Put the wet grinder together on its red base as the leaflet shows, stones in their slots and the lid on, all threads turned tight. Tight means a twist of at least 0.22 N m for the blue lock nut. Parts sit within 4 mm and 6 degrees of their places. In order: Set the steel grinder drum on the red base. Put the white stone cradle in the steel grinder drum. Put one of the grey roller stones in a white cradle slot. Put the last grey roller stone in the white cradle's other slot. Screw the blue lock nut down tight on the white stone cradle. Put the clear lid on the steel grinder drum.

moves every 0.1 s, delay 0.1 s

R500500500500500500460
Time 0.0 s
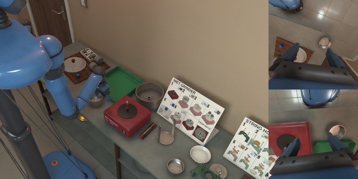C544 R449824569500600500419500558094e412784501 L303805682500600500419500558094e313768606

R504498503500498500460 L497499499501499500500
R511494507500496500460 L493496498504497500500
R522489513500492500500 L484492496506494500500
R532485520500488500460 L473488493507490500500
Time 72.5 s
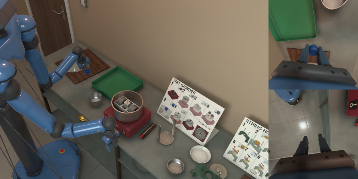C544 R471840479500600500570500572036e393802483 L417831643520597513415524454031e347814596

L539490459496493494500
L539490459495493494500
L538490459494493494500
L538490459494493494500
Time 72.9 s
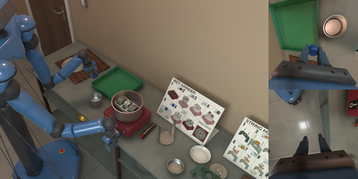C544 R471840479500600500570500572036e393802483 L434827625527596510423528443031e354813597

L538490459494493496500
L538490459493493497500
L538490459493493498500
L537490459493493499500
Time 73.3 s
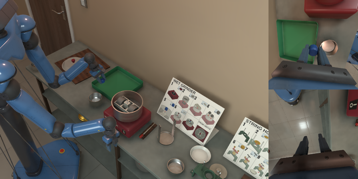C544 R471840479500600500570500572036e393802483 L448823609530595505430526434031e362812597

L537490458494493500500
L536490458494493500500
L536490459494493501500
L535490460495493503500
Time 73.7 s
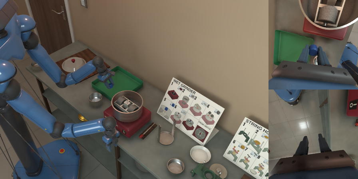C544 R471840479500600500570500572036e393802483 L466818588529596499438518423031e382805592

L535490460496493505500
L535490460496493506500
L534490461497493507500
L532491462499493508500
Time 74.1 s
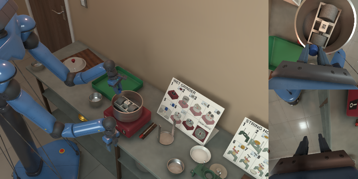C544 R471840479500600500570500572036e393802483 L482814571520598497446508416031e400793584

L528495467500494508500
L523500473500495508500
L513508483500496508500
L505513492501498507500
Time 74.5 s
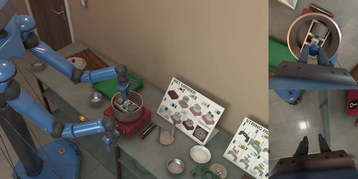C544 R471840479500600500570500572036e393802483 L492815559507600498453502412031e413778577

L501512498501500506500
L500508501501500504500
hold
hold
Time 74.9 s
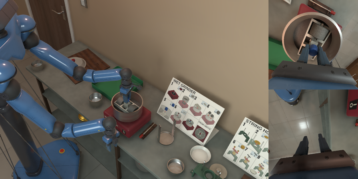C544 R471840479500600500570500572036e393802483 L492819558500600500453500412031e415775576

L499499500
hold
L499500500
L500503500500500501500
L500505500
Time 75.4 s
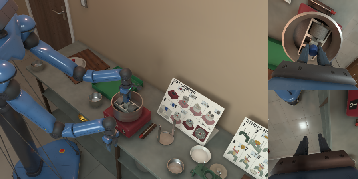C544 R471840479500600500570500572036e393802483 L492819558500600500453500412031e415775576

L500505501
L499505501
L499506501
L499508500
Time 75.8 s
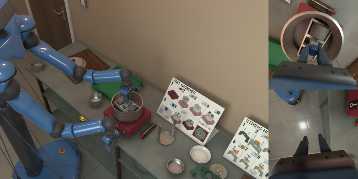C544 R470840479500600500570500572036e393802483 L492820558500600500453500412031e415775576

L500500500500500500500
L500500500500500501500
hold
hold
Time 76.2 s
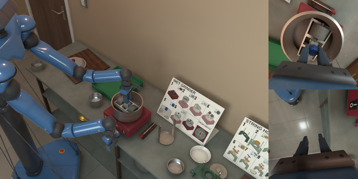C544 R471840479500600500570500572036e393802483 L492820558500600500453500412031e415775576

hold
hold
hold
L499502500
L499505501
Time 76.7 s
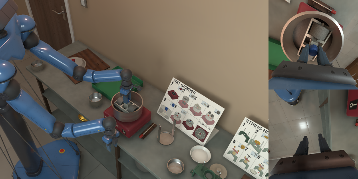C544 R471840479500600500570500572036e393802483 L492820558500600500453500412031e415775576

L499507501
L500500500500500500500
L500500500500500501500
hold
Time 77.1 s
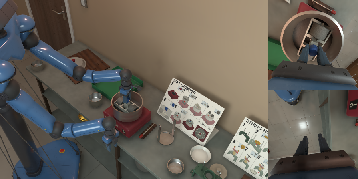C544 R470840479500600500570500572036e393802483 L492820558500600500453500412031e415775576

hold
hold
hold
hold
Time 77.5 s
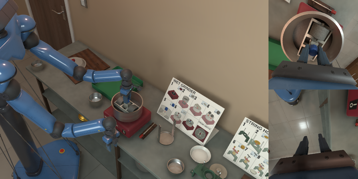C544 R471840479500600500570500572036e393802483 L492820558500600500453500412031e415775576

L499500501
hold
L499501501
L499503501
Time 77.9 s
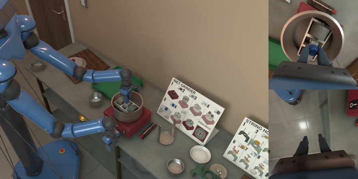C544 R471840479500600500570500572036e393802483 L492820559500600500453500412031e415775576

L499506501
L500509501
L500500500
L500500501
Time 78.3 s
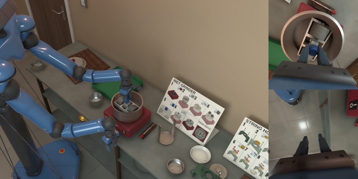C544 R470840479501600500570500572036e393802483 L492820559500600500453500412031e415775576

hold
L500500500
hold
hold
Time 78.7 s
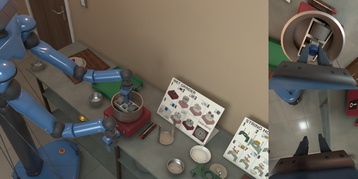C544 R471840479500600500570500572036e393802483 L492821559499600500453500412031e415775576

hold
L500500500
L500501500
L499503500
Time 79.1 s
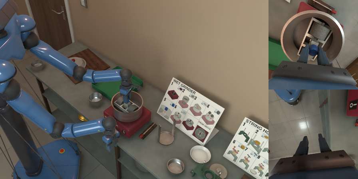C544 R471840479500600500570500572036e393802483 L492820559500600500453500412031e415775576

L499505500
L499505500
L499504500
hold
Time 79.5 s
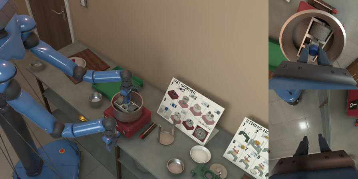C544 R471840479500600500570500572036e393802483 L492823559500600500453500412031e415776577

hold
hold
hold
L498500499499523501500
L498500499499546501500
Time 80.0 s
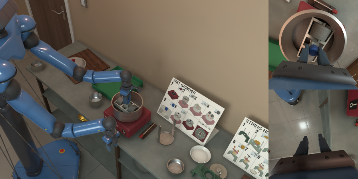C544 R471840479500600500570500572036e393802483 L492823559500600500453500412031e415776577

L498500499499553500500
L498500499499554500500
L498500499500555501500
L498500499500554501500
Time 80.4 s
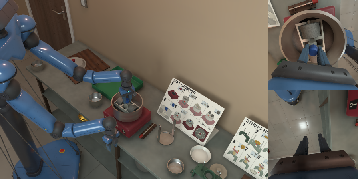C544 R471840479500600500570500572036e393802483 L492823559500600500403500478031e415776577

L498500499499554500500
L498500499499555500500
L498500499500555501500
L498500499500554500500
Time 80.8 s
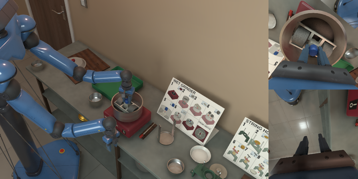C544 R471840479500600500570500572036e393802483 L492823559500600500418500557031e415776577

L498499499499554500500
L498499499500554501500
L498499499500554500500
L498499499499554500500
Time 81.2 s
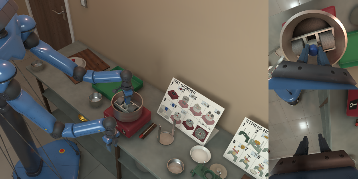C544 R471840479500600500570500572036e393802483 L492823559500600500486500599031e415776577

L498499499500554501500
L498499499500555500500
L498499499499555500500
L498499499499554500500
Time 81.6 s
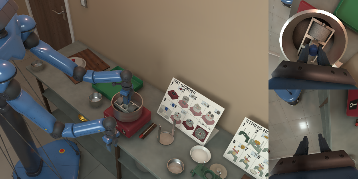C544 R471840479500600500570500572036e393802483 L492823559500600500563500577031e415776577

L498499499499554500500
L498499499499554500500
L498499499499554500500
L498499499500555500500
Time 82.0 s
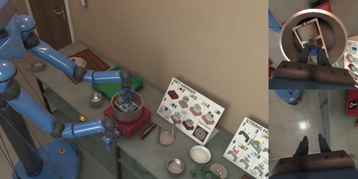C544 R471840479500600500570500572036e393802483 L492823559500600500600500507031e415776577

L498499499500555500500
L498499499499554501500
L498499499499554500500
L498499499499554500500
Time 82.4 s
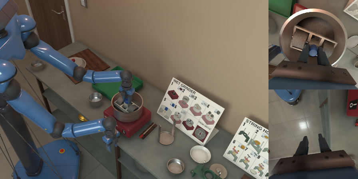C544 R471840479500600500570500572036e393802483 L492823559500600500572500431031e415776577

L498499499500554500500
L498499499500551500510
L498499499499532500500
L498499499499511500500
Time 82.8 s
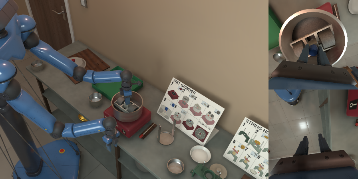C544 R471840479500600500570500572036e393802483 L492823559500600500505500400032e415776577

hold
L500499501500496500500
L501499501500477500500
L501500500500457501500
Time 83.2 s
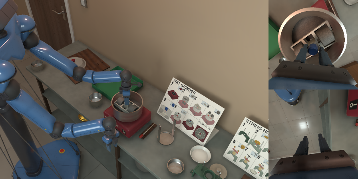C544 R471840479500600500570500572036e393802483 L491823559500600499509499400041e415776577

L500500500500448501500
L499499500501446500500
L499499500501446500500
L499500500500446500500
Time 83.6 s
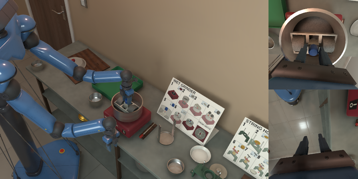C544 R471840479500600500570500572036e393802483 L492823559499600499570500428041e415776577

L500500500500446500500
L500500500500447501500
L500499500500446501500
L500499500501446500500
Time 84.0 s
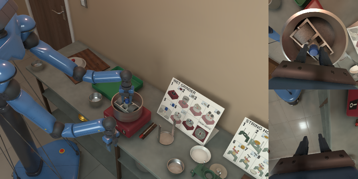C544 R471840479500600500570500572036e393802483 L491823559499600499599501513041e415776577

L500499500501447500500
L499500500500447500500
L499500500500446500500
L500500500500446500500
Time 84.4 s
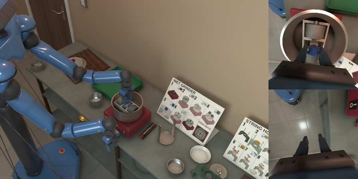C544 R471840479500600500570500572036e393802483 L492823559500600500565500576041e415776577

L500499500500446500500
L500499500500446501500
L500500500500446501500
L500500500500447500500
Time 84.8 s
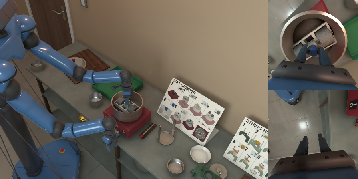C544 R471840479500600500570500572036e393802483 L492823559499600500478500597041e415775577

L499500500500447500500
L499500500500446500500
L500499500501446500500
L500499500501446500500
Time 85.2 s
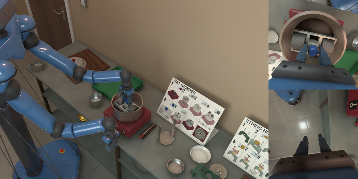C544 R471840479500600500570500572036e393802483 L491823559499600499413500550041e415776577

L500499500500446500500
L499500500500446500500
L500500500500447500500
L500500500500447500500
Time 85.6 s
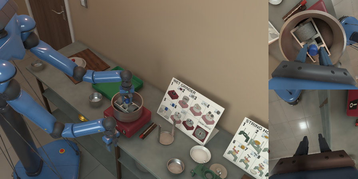C544 R471840479500600500570500572036e393802483 L491823559499600500405499470041e415776577

L500499500500448500500
L499500500500452500460
L499500500500469500500
L500500500500488500500
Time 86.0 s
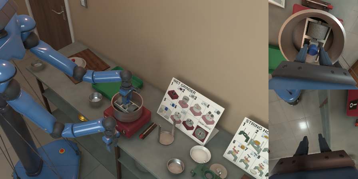C544 R471840479500600500570500572036e393802483 L491823559500600499445499416041e415776577

L500499499500497500500
hold
hold
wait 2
L499499499500523500500
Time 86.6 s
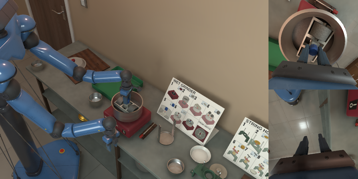C544 R471840479500600500570500572036e393802483 L492823559500600500455500411031e415776577

L499499499500546500500
L499499499500554500500
L499499499500555500500
L499499498500555500500
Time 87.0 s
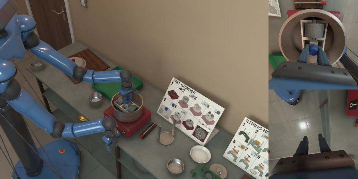C544 R471840479500600500570500572036e393802483 L492823559500600500410500456031e415776577

L499499498499555500500
L499499498499555500500
L498499498499555500500
L498499498499555500500
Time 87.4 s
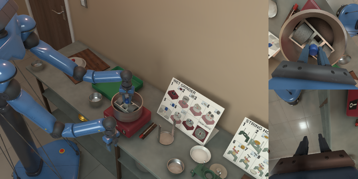C544 R471840479500600500570500572036e393802483 L492823559500600500404500527031e415775577

L498499498499555500500
L498499498499555500500
L497499498499555500500
L497499499499555500500
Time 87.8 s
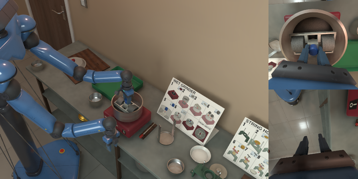C544 R471840479500600500570500572036e393802483 L492823559499600500464500593031e415775576

L497499499499555500500
L497499499499555500500
L497499499499555500500
L497498499499555500500
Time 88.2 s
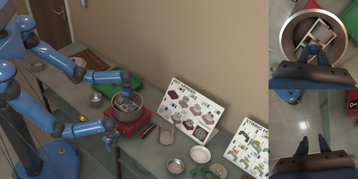C544 R471841479500600500570500572036e393802483 L492823559500600501545500590031e415776576

L497498500499555501500
L497498500499555501500
L498498500499554501500
L498498500499554501500
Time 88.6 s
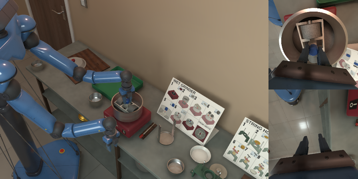C544 R471841479500600500570500572036e393802483 L492823559500600500596500528031e414776576

L498498500499555501500
L498498501500555501500
L498498501500554501500
L499498500500553501500
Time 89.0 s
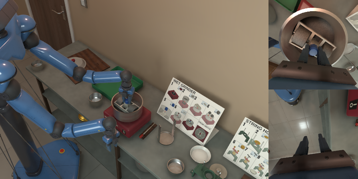C544 R471840479500600500570500572036e393802483 L492823559500600500590500456031e414776577

L499498500500554500500
L499498500500554500500
L499498500500550500510
L499498500500531500500
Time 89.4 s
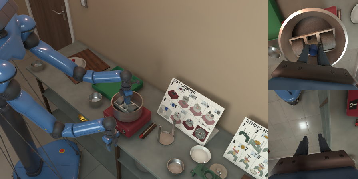C544 R471840479500600500570500572036e393802483 L492823559500600500529500404031e415776577

L499498500500511500500
hold
L500500500500496500500
L500500500500476500500
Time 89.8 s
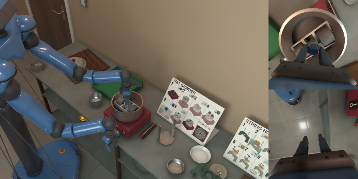C544 R471840479500600500570500572036e393802483 L491823559500600500502500400041e415776577

L500500500500456500500
L500500500500448501500
L499500500500447501500
L499499500501446500500
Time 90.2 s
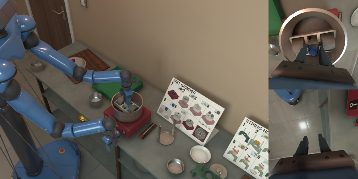C544 R471840479500600500570500572036e393802483 L492823559499600499562500421041e415775577

L499500500501446500500
L500500500500446500500
L500500500500446500500
L500499500500447500500
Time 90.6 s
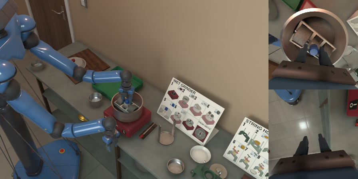C544 R471840479500600500570500572036e393802483 L491823559500600500600500493041e415776577

L500499500500447500500
L500500500500446501500
L499500500500446501500
L499499500500446500500
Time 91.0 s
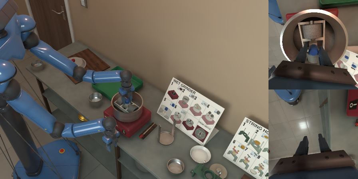C544 R471840479500600500570500572036e393802483 L492823559499600499579501561041e415776577

L500500500501446500500
L500500500501446500500
L500499500500447500500
L499499500500447500500
